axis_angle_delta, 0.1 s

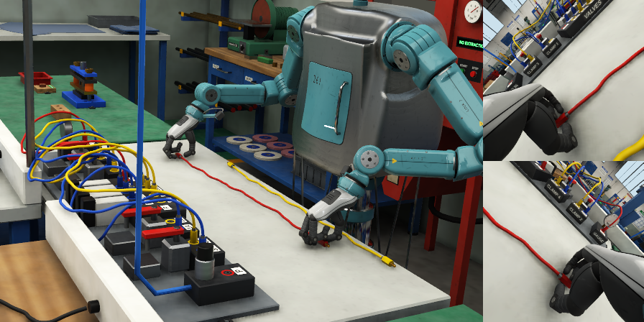R 340 -451 -3, -5 0 -100, 100 2 -5, 12, tips 17 27 106, 18 66 107, 6 43 74. L 304 293 -3, -5 0 -100, -100 2 5, 13, tips 17 -27 106, 17 -66 108, 6 -43 74. Base. Camera 1218 1559 633, -46 -84 -28, -88 46 6

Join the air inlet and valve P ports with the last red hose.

right position: 0.1 0.0 -0.4; rotation: 0.12 -0.91 -0.40 0.1; gripper: 1.3; thumb: 0.0 -0.1 0.0; index: 0.0 0.1 0.0; middle: 0.0 0.0 0.1
left position: 0.0 0.0 -0.4; rotation: -0.84 -0.52 0.14 0.1; gripper: 1.4; thumb: 0.0 0.1 0.0; index: 0.0 0.0 0.1; middle: 0.0 0.0 0.1
